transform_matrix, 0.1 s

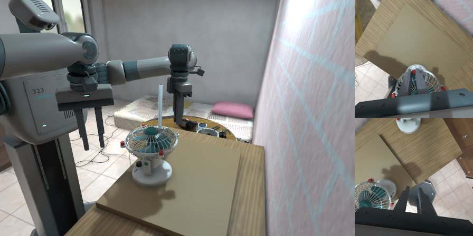R 436 -82 299, 0 1 -100, -57 -82 -1, 30. L 511 259 262, 0 0 -100, 82 -57 0, 14. Base. Camera 889 -387 611, -46 79 -41, 85 52 3
right matrix: 0.822 -0.569 -0.004 0.436 -0.569 -0.822 0.010 -0.082 -0.009 -0.006 -1.000 0.299; gripper: 0.030
left matrix: 0.565 0.825 0.002 0.511 0.825 -0.565 0.001 0.259 0.002 0.001 -1.000 0.262; gripper: 0.014
base: 0.000 0.000 0.000

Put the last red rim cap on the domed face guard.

right matrix: 0.822 -0.570 -0.004 0.446 -0.570 -0.822 0.002 -0.121 -0.004 0.001 -1.000 0.297
left matrix: 0.563 0.826 0.002 0.511 0.826 -0.563 0.000 0.256 0.001 0.001 -1.000 0.257; gripper: 0.000
